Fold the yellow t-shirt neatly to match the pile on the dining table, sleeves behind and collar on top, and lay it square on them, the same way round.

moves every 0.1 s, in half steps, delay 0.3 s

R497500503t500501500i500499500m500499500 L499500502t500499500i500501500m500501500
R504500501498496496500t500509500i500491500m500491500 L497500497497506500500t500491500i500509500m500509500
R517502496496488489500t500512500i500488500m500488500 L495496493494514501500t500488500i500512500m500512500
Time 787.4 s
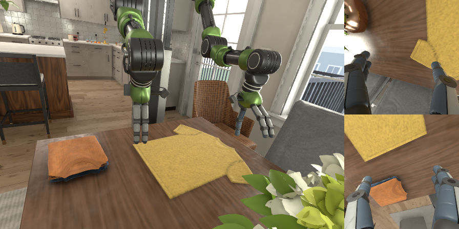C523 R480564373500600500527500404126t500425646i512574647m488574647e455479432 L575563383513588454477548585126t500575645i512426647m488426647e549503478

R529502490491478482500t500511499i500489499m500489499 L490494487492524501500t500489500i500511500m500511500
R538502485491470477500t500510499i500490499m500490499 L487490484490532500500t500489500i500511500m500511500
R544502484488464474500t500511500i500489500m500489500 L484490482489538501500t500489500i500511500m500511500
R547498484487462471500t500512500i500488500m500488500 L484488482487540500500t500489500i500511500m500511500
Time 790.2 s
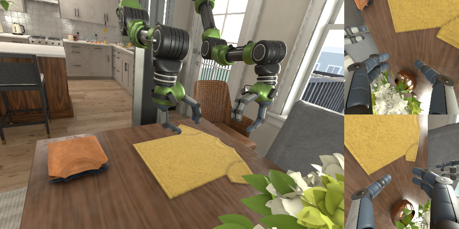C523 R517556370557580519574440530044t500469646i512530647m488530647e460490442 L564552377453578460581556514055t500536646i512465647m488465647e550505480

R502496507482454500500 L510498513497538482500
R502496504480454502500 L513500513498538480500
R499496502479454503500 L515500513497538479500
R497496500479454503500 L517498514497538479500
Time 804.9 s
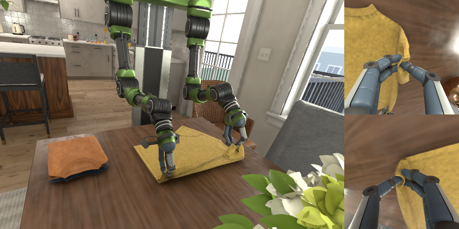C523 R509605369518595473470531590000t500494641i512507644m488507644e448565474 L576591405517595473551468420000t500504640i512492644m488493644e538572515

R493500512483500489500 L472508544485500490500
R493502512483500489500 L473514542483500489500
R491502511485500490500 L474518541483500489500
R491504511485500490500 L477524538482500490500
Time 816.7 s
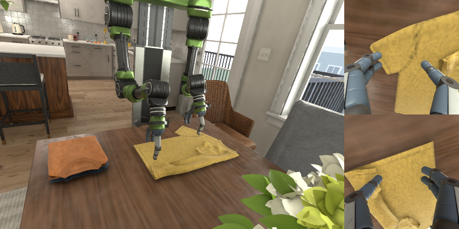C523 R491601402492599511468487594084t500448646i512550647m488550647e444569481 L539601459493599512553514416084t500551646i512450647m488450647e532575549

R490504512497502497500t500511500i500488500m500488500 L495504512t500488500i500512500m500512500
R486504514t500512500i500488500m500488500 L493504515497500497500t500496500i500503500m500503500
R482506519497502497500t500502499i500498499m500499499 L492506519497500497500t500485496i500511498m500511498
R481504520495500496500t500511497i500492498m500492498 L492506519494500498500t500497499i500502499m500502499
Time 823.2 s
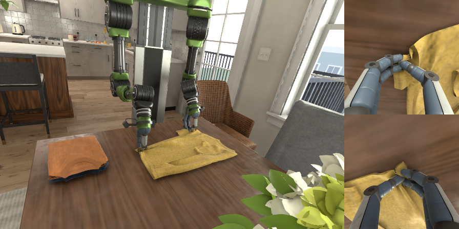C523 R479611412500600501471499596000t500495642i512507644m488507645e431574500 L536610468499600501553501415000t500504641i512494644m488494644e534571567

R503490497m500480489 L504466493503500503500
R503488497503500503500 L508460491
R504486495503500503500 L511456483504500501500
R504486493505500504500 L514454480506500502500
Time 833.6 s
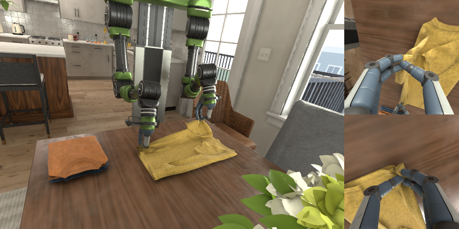C523 R481604408488598518472479594000t500495641i512507645m488507645e440571485 L545586453488598518552522418000t500504641i512494644m488495644e533575529

R509500489509500508500 L521512468511500506500
R509504489512500507500 L520520470512500507500
R507504488512500507500 L517526473511500509500
R505504491 L512522482508500506500
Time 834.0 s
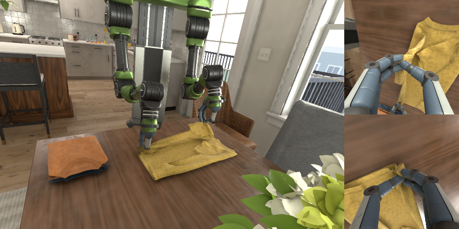C523 R482604406485596524473473592000t500495641i512507645m488507645e443569481 L549586447485596524552528419000t500504641i512494644m488495644e535573521

hold
hold
L499502502
hold
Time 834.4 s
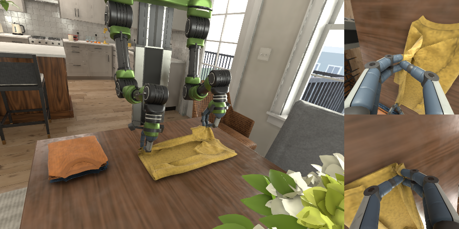C523 R483604404481594530474466590000t500495641i512507645m488507645e446566475 L552589442481593530550536421000t500504641i512494644m488495644e537572514

hold
R501504498503500503500 L502510494503500503500
R504504495506500505500 L507516488506500502500
R505502494509500505500 L511522483507500504500
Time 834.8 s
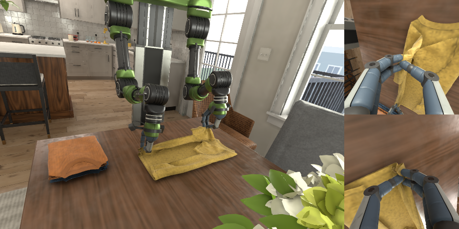C523 R483604404480593530474465590000t500495641i512507645m488507645e446566475 L552590442480593531550537421000t500504641i512494644m488495644e537572514

R505502491509500505500 L512524482509500505500
R504502493509500505500 L512524482508500506500
R504504493508500506500 L512522482508500506500
R505504494508500506500 L511522483508500506500
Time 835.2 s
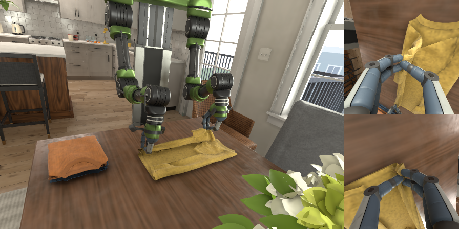C523 R484604403479592532475463589000t500495641i512507645m488507645e448565473 L553591440479592533549539422000t500504641i512494644m488495644e538571512

R505504494508500506500 L511522480509500505500
R505504494509500505500 L511524480509500505500
R504506493511500506500 L512524479509500505500
R504506493511500506500 L513526477511500506500
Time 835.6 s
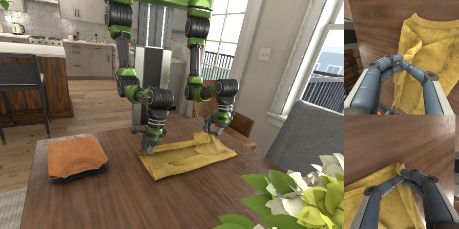C523 R485605401476589538476457587000t500495641i512507645m488507645e450563469 L555596437476589538548545425000t500504641i512494644m488495644e540569508

R505506491511500506500 L515526479511500506500
R505506491509500508500 L515524479509500508500
R505506494508500506500 L514522480508500506500
R504506495506500505500 L510518482506500505500
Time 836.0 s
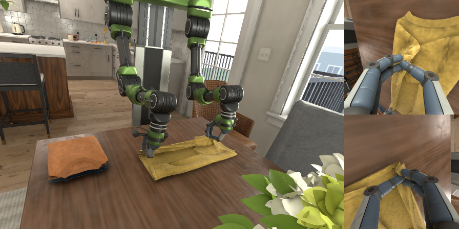C523 R486605400472586543478451584000t500495641i512507645m488507645e452560465 L558599433473586543546551428000t500504641i512494644m488495644e542567502

R503504497506502502500 L510516485
R501502496 L507512488
L505510491500500500500
R501502498500500500500
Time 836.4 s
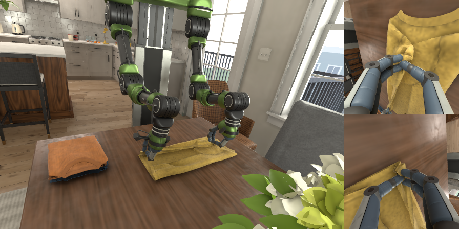C523 R486606399469583547480446582000t500495641i512507645m488507645e455556461 L560603430469582548544557430000t500504641i512494644m488495644e545564497

R500502500i500480489
hold
hold
hold
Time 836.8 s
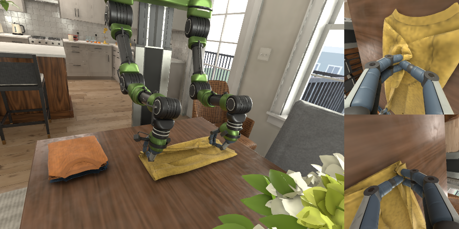C523 R487606398469582549481444581000t500495641i512507645m488507645e456555459 L561605428469582549544558431000t500504641i512494644m488495644e545563495

hold
R497500503i500481490m500480490 L499500502t500479487i500519490
R498498506t500514493i500488494m500487494 L498498506t500487493i500512494m500511495
R496498507t500498500i500501499m500500499 L496496507t500503501i500499500m500498500
R498498509t500489504i500508502m500508502 L496496507t500511504i500492502m500491502
R498496509t500483504i500513502m500513502 L495496506t500518504i500486502m500485502
R498496509t500487504i500510502m500509502 L495496506t500513504i500490502m500490503
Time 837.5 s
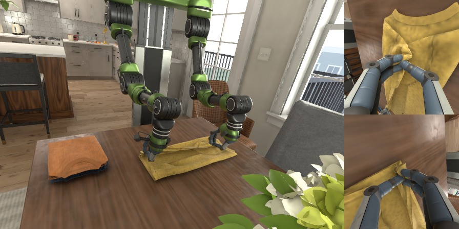C523 R487606398469582549481444581000t500495642i512507645m488507645e456555460 L561605428469582549544558431000t500504641i512494644m488495644e545563495

R496496507t500490501i500509501m500509501 L495496506t500510501i500490501m500490501
R496496507t500496500i500504500m500504500 L495496506t500504500i500496500m500496500
R498496506t500495500i500506500m500506500 L495496506t500505500i500494500m500494500
R499496507t500497500i500504500 L495496506t500503500i500497500m500497500
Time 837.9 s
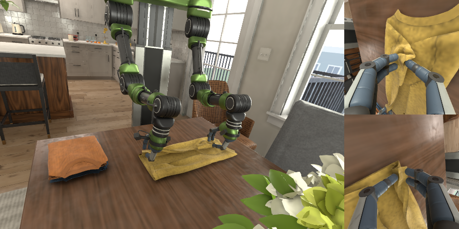C523 R487605400469582549481444581019t500481645i512517646m488517647e455556461 L560604429469582549544558431018t500518645i512483646m488483646e545564496

R498498509t500495500i500506500m500506500 L496496507t500505500i500494500m500494500
R498498509t500497500i500503500m500503500 L496496507i500497500m500496500
R496498507t500495500i500505500m500505500 L496496507t500506500i500494500m500494500
R496496507 L495498506t500503500i500497500m500497500
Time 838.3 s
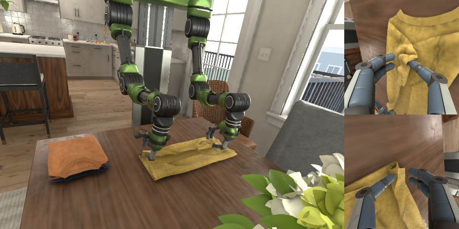C523 R486605401469582549481444581031t500475646i512523647m488523647e455557461 L560603430469582548544558431030t500524646i512477647m488477647e545564497

R496496507t500494500i500506500m500506500 L495498506t500506500i500494500m500494500
R498496509t500497500i500503500m500503500 L495498506t500503500i500497500m500497500
R498498509t500495500i500506500m500506500 L495496506t500506500i500494500m500494500
R498498509i500503500m500503500 L495496506t500503500i500496500m500497500
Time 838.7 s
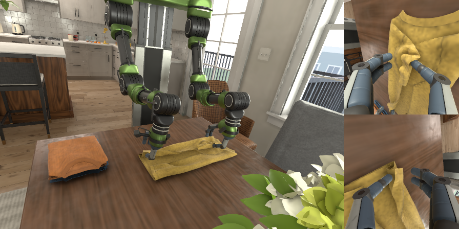C523 R486604402469582549481444581041t500470646i512528647m488528647e454557462 L559602431469582549544558431041t500530646i512472647m488471647e544565497

R496496507t500494500i500506500m500506500 L496496507t500506500i500494500m500494500
R498496506 L496496507
hold
hold
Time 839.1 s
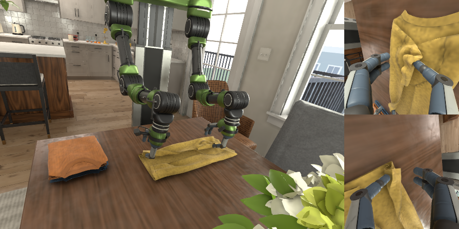C523 R486603403469582549481444581051t500465646i512534647m488534647e454558463 L559602431469582549544558431052t500535646i512466647m488466647e544565498

hold
R499502502
R497502503497500497500t500498500i500502500m500502500 L497502500498500499500t500502500i500498500m500498500
R496504502489500494500 L497504500491500492500
R494504501480500489500t500497500i500503500m500503500 L497506500482500488500t500503500i500497500m500497500
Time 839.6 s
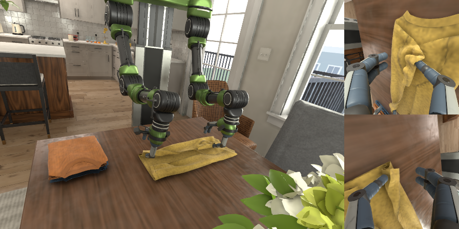C523 R486603404469582549481444581059t500461646i512538647m488538647e454558464 L558601432469582549544558431060t500539646i512463647m488462647e544565499

R493504499476500485500 L494506501476500485500t500502500
R494504498473500483500t500497500i500503500m500503500 L496506499473500483500t500503500i500497500m500497500
R496506499473500483500 L496508499473500483500
R497506497473500483500t500497500i500503500m500503500 L497508497473500483500t500503500i500497500m500497500
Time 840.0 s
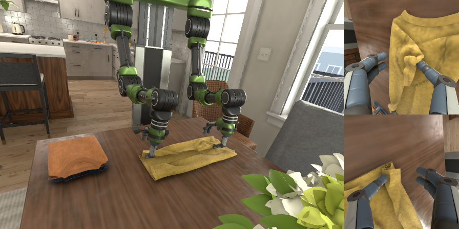C523 R485603403472586543479451584064t500459646i512540647m488540647e452560466 L558602432472586544546551428064t500541646i512460647m488460647e543566501

R497504497474500484500 L497506497474500484500
R495504496473500483500t500497500i500504500m500504500 L497506497473500483500t500503500i500496500m500496500
R495504496473500483500 L498504496473500483500
R497504495471500481500t500496500i500504500m500504500 L498504496471500481500t500504500i500496500m500496500
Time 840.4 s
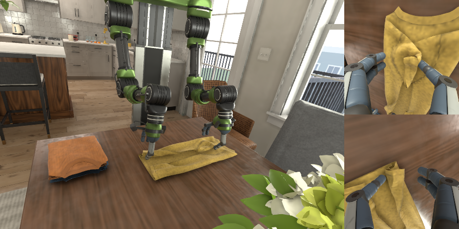C523 R485604403481594529475467591069t500456646i512543647m488543647e447565474 L558603431481594529550535421070t500544646i512458647m488457647e540570509

R498502493470500480500 L497504495470500480500i500497500m500497500
R499502492470500480500t500496500i500504500m500504500 L497504495468500479500t500504500i500496500m500496500
R499502492470500480500 L499504494470500480500
R501500493473500483500t500497500i500503500m500503500 L499502494473500483500t500503500i500497500m500497500
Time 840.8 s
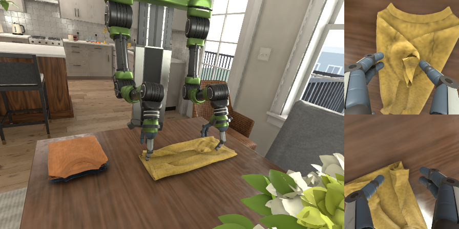C523 R485604401491599513472485595077t500452646i512546647m488546647e442569481 L558603430491599514553516417077t500548646i512454647m488454647e537572517

R501500493476500485500 L501502496476500485500
R504500493482500488500 L502502494480500489500t500501500
R505500491486500491500 L504502493486500491500
R507498488489500494500 L506500487489500494500
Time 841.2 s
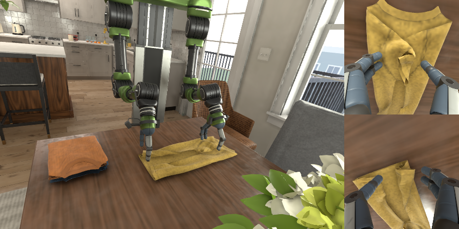C523 R485604399502600497471504596084t500449646i512550647m488550647e437572490 L558604428502600497554496416084t500551646i512450647m488450647e534574526

R510498485491500495500 L510500482491500495500
R511498483494498495500 L515500479493500496500
R514498480494500495500 L518500476495500496500
R512498479495500496500 L517500473495500496500
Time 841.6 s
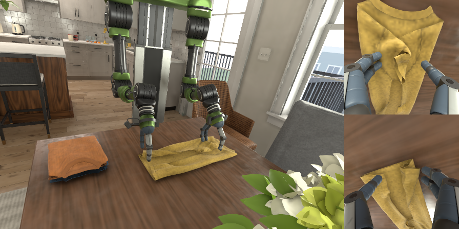C523 R486604397507599489472513595085t500448646i512550647m488550647e435573493 L559604426507599489553487416085t500552646i512450647m488450647e533575530

R515500479 L519500471
R514500480 L519500471
R512502482498500499500 L519502471
R512502482 L517502473
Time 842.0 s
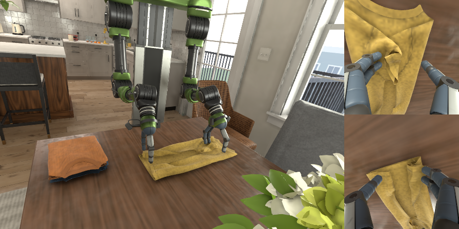C523 R488603394510598485472517595085t500448646i512550647m488550647e436573492 L562603422509599486553483417085t500552646i512450647m488450647e534574528

R511502483 L517502473
R510502485 L515502479
L510502485
hold
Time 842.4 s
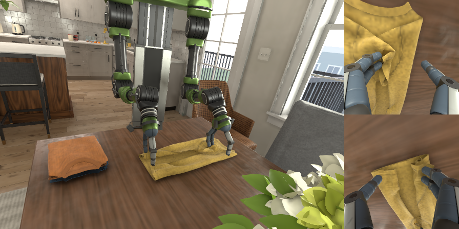C523 R491603390510598485472518594085t500448646i512550647m488550647e437572489 L565603417510598485553482417085t500552646i512450647m488450647e535574523

hold
R499502502
hold
hold
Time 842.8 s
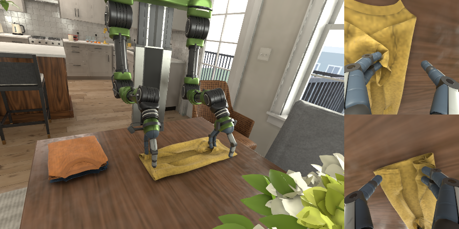C523 R492604388510598485472518594085t500448646i512550647m488550647e438571487 L567604414510598485553482417085t500552646i512450647m488450647e536573520

hold
R503502497 L505502494
R505504491 L511502483
R509506486 L515502476
R511506483 L517502473
R511506483 L516502474
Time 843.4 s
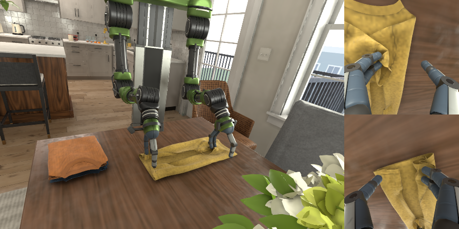C523 R492604388510598485472518594085t500448646i512550647m488550647e439571487 L567604414510598485553482417085t500552646i512450647m488450647e536573520

R511504483 L516500474
R511502483 L516500474
R512504482 L516502474
R514502480 L516500474
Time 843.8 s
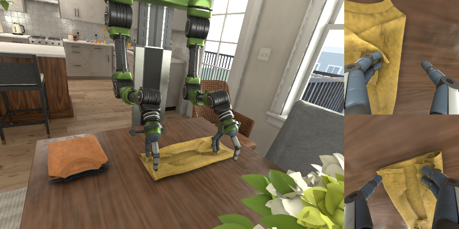C523 R494605385510598485472517594085t500448646i512550647m488550647e440571484 L570604409510598485553482417085t500552646i512450647m488450647e537572515

R514502480 L515502476
R512502479 L515500476
R512502479 L515500479
R511502480 L515498479
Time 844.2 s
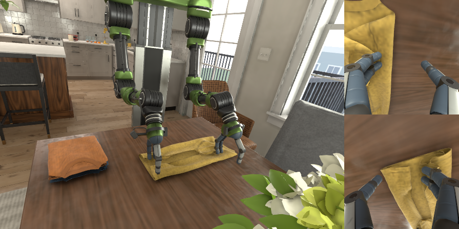C523 R496605382510598485472518594085t500448646i512550647m488550647e442569481 L573604405510598485553482417085t500552646i512450647m488450647e538571511

R511502483 L514498480
R510498485 L511496483
R510492488 L509492486
R508484491 L507486488
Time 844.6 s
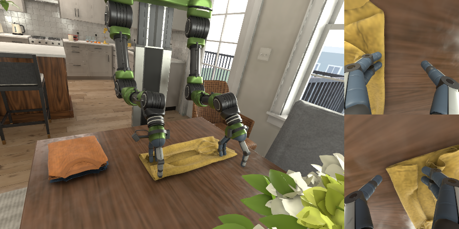C523 R498605378510598485472518594085t500448646i512550647m488550647e444568478 L576604401510598485553482417085t500552646i512450647m488450647e540569507

R506476492 L506482489
R505468491 L506476489
R504466493 L505474491
R501476496 L502480494
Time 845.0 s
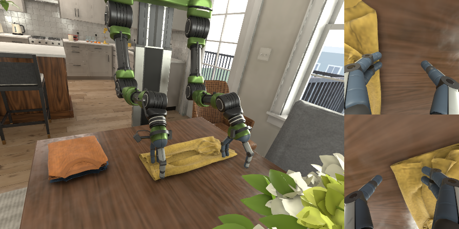C523 R500604376510598485472518594085t500448646i512550647m488550647e445566475 L577602398510598485553482417085t500552646i512450647m488450647e541568504

hold
hold
hold
hold
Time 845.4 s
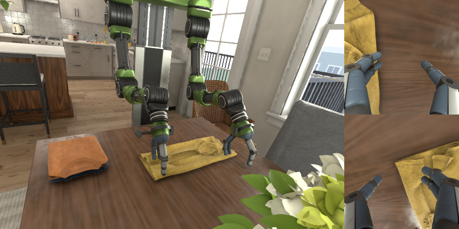C523 R500599375510598485472518594085t500448646i512550647m488550647e447565473 L578598396510598485553482417085t500552646i512450647m488450647e542567501

R499498502500502500500t500508500i500492500m500492500 L497498500498498499500t500492500i500508500m500508500
R497496503498504499500t500511500i500489500m500489500 L497494500497494500500t500489500i500511500m500511500
R496494502498510499500t500511500i500489500m500489500 L496492499497490500500t500489500i500511500m500511500
R495494503498516496500t500511500i500488500m500488500 L496492499496484502500t500489500i500512500m500512500
R495494503499524494500t500512500i500488500m500488500 L495492496494478501500t500488500i500512500m500512500
R495494503501528493500t500505499i500496499m500496499 L494492498493472502500t500495499i500504499m500504499
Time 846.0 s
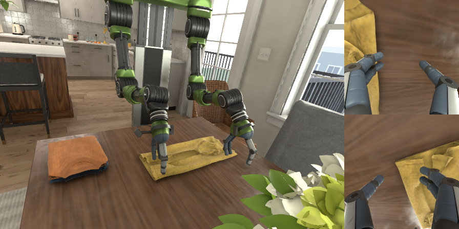C523 R500598375510598484473518595073t500454646i512544647m488544647e447565473 L578598396510598485554482418073t500545646i512456647m488455647e542567501

R495494503499534492500t500516496i500488497m500488497 L494492498492468504500t500484496i500512497m500512497
R495494503500538490500t500504499i500497499m500497499 L494492498491464505500t500496499i500503499m500503499
R495496503500540490500t500513497i500490498m500490498 L493492496489460504500t500487497i500510498m500510498
R493496502500542490500t500496502i500502502m500502502 L493492496489458504500t500505502i500498502m500498502
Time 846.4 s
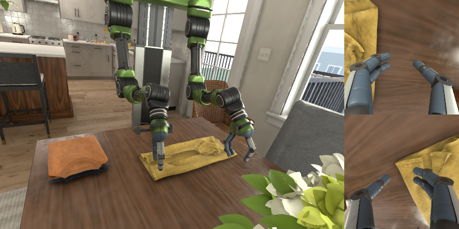C523 R500597375511598483485519597048t500467646i512532647m488532647e447566474 L577596396511598483563480425048t500533646i512468647m488468647e541567501

R493496502500542490500t500495502 L493492496489458504500t500505502
R493496505500542487500m500504501 L493494496489460504500i500496501
R495496503500542487500i500502500 L491496498488460505500
R493496505500542487500 L491496498488460505500
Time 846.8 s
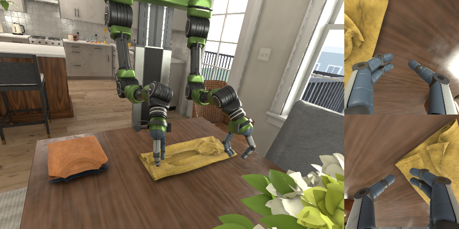C523 R499596375513597480508519598031t500477644i512525645m488525645e448566475 L576595395512597480578478442031t500523644i512475645m488475645e539566499

R495496503500542487500 L491496498488458505500
R493498505501542486500 L490496497488458505500
R493498505501542486500 L490498497486460507500
R493500505500542484500 L491498498485460506500
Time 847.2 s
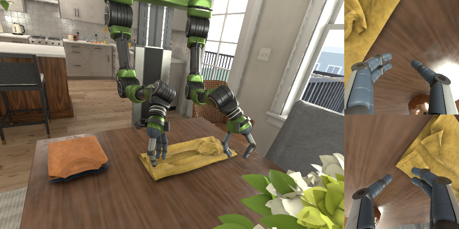C523 R498595376514596478530517594041t500470646i512529647m488529646e449565475 L575594394514596477589477461041t500529646i512471646m488471647e538565497

R493498505500540484500 L490500497485460506500
R495500506500540484500 L490498497482460506500
R495498506500540482500 L490500497482460506500
R495500506500540482500 L490500497479462506500
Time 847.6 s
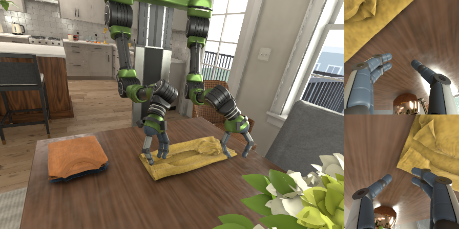C523 R497594376516595475553513584041t500470646i512529647m488529646e450565475 L574593393517595473597479485041t500530646i512471646m488471647e537564495

R492500506498540480500 L487500497478462505500
R492500506498540480500 L487500497476462507500
R492500506498540477500 L487500497476462507500
R492500506499540476500 L488500495475462508500
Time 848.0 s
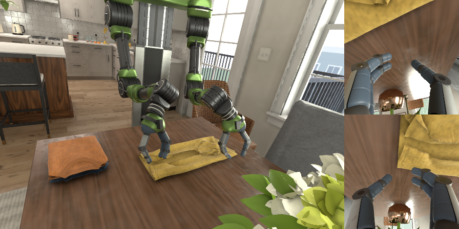C523 R496594377520593469575506566041t500470646i512529647m488529646e450565475 L572593392521592467598482513041t500530646i512471646m488471647e536563493

R492502506499538476500 L485500496475462508500
R492500506499538476500 L485500496475464511500
R492500506499538476500 L485500496475464511500
R494500508500538474500 L485500496477464512500
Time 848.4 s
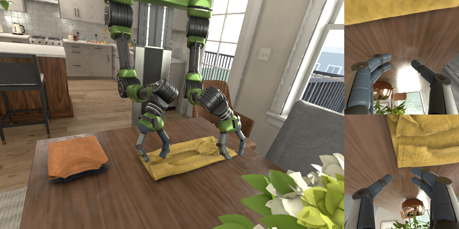C523 R495594377524590463588496547041t500470646i512529647m488529646e449565475 L570592391526588459593490536041t500530646i512471646m488471647e534563493

R494502508500538474500 L485500496477464512500
R492502506502536473500 L484500494477466515500
R491500508503536474500 L484500494477466515500
R491500508504536473500 L482500493476468517500
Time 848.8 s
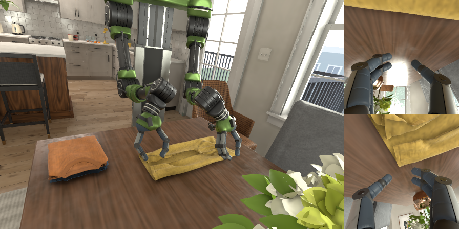C523 R494593378527586457595483526041t500470646i512529647m488529646e448566476 L568592390530583453583502556041t500530646i512471646m488471647e533563492

R492500509503534471500 L482500493476468517500
R492502509503534471500 L484502494476468517500
R492502509501534470500 L484500494476468517500
R492502509503534468500 L484502494476468517500
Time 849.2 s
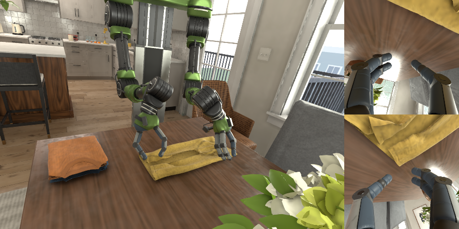C523 R493593379531582452595468506041t500470646i512529647m488529646e447567477 L566592389533579448569517570041t500530646i512471646m488471647e533562491

R494500508503534468500 L482500493476468519500
R494500508503532468500 L482500493476468519500
R492502509505532468500 L481500495478470521500
R492502509505530468500 L479502493478470521500
